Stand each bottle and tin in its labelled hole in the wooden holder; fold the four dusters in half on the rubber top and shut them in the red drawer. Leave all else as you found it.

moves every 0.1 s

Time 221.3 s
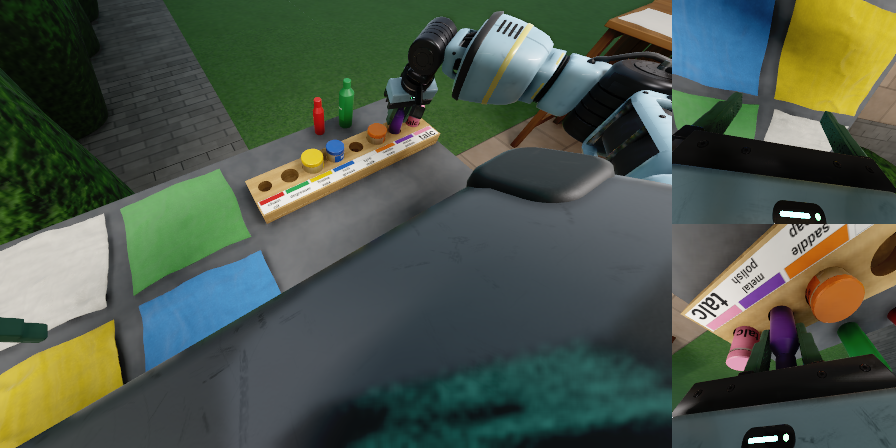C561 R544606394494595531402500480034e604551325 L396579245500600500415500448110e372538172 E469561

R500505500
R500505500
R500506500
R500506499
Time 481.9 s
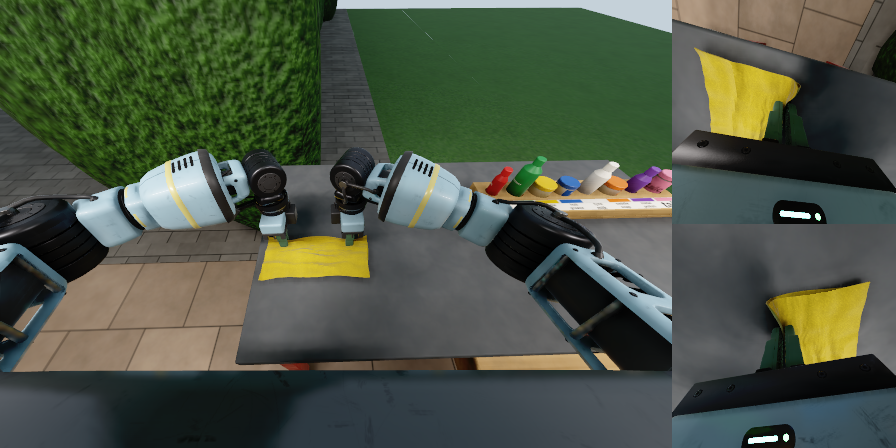C552 R509624331501600493505493400005e575572295 L467625329500600493495507600005e402564289 E500552

R500481497 L500481497
R500474497501500500495 L500473497501500500495
R501469498 L500469498
R501467499501500500500 L501467498501500500500
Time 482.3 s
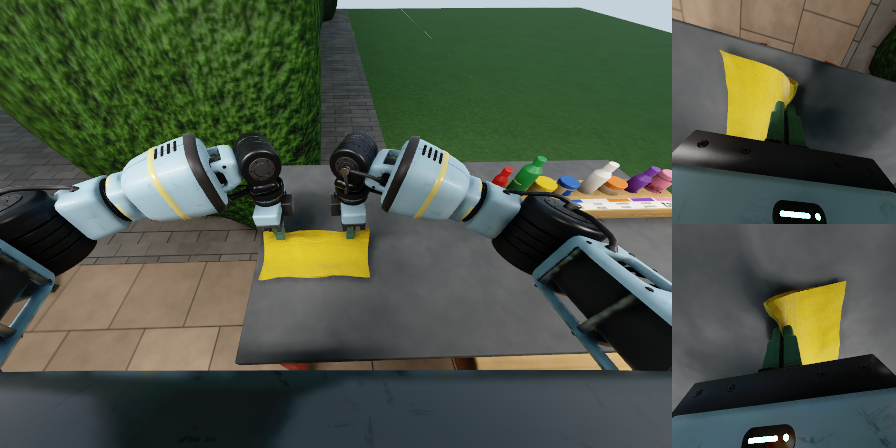C552 R509613330500600494505494400002e576567296 L467614328500600494495506600002e401560290 E500552

R500467501502500500500 L501466500502500500500
R500466502502500500500 L500466502502501501500
R501466502502501500500e503474506 L500466504502501501500
R501467502502501500500e506466506 L501466504502501500500e501480503
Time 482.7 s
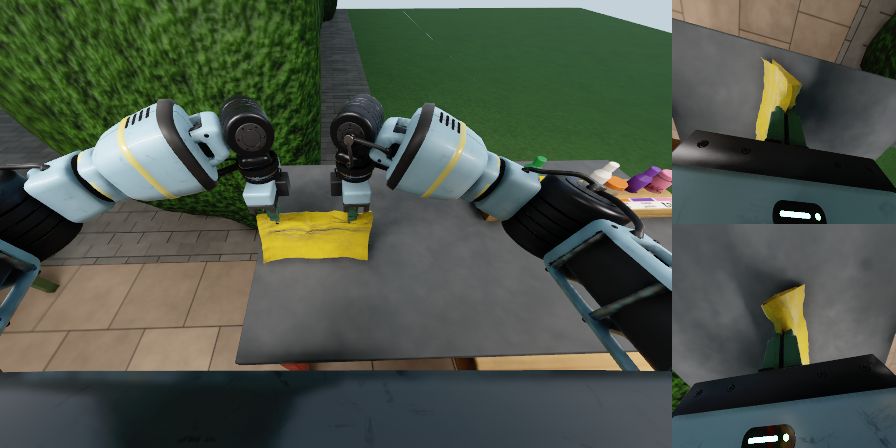C552 R509598330500600497505497400002e577558298 L467599328500600497496503600002e401553291 E500552

R502471502502501500500e505468504 L502471504502501500500
R502476502501502500500e504479501 L502476504501502500500
R503483501500503500500e504485500 L503483503500502500500
R504489500e504488500 L503489503500502500500
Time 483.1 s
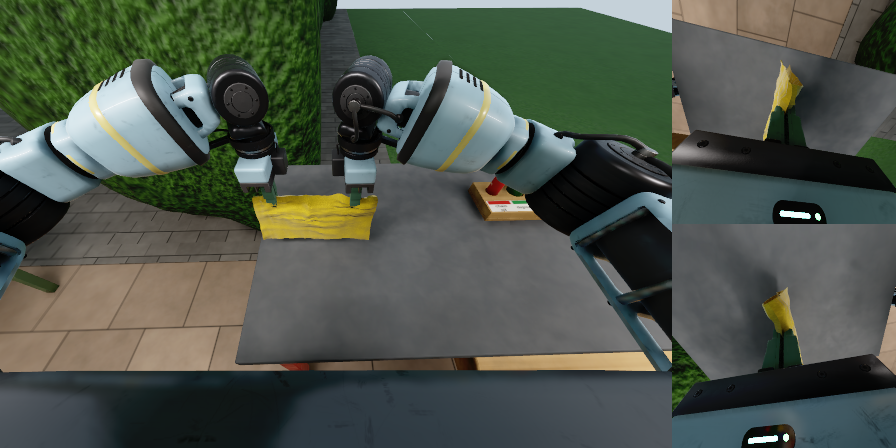C552 R510587331500600499502499400002e579548300 L468588330500600499498501600002e402546292 E500552

R502495499500501500500 L502494502
hold
R500500500
hold
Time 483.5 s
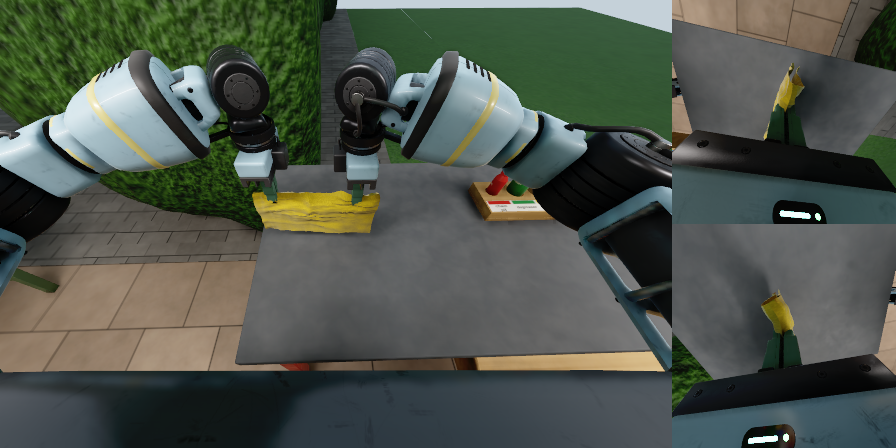C552 R510586331500600499501499400002e579546300 L468586331500600499499501600002e403545292 E500552

hold
hold
hold
hold
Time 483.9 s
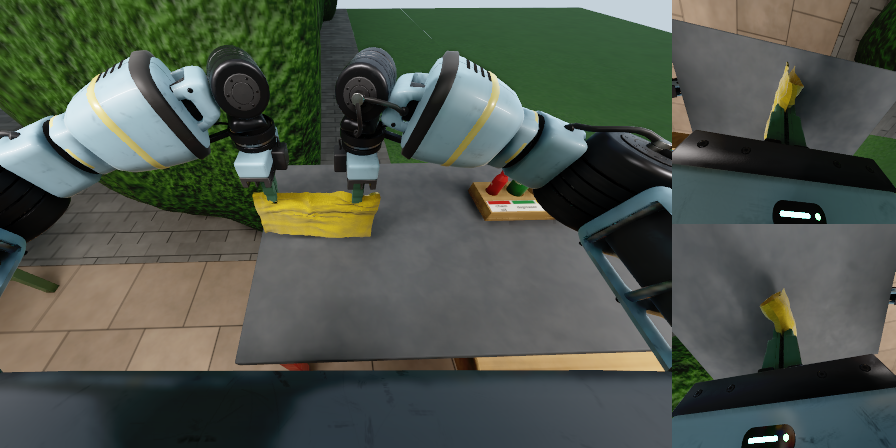C552 R510586331500600499501499400002e579546299 L468586330500600499499501600002e403546292 E500552

hold
hold
hold
hold
